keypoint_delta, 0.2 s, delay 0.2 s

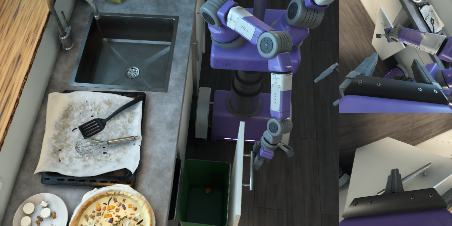R 242 1545 638, -33 88 -34, -16 -41 -90, 0. L 479 1247 796, -70 68 -24, -59 -35 73, 94. Camera 2164, -6 86 50, 100 7 0

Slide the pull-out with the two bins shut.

R408505510481495509481492501 L499500500
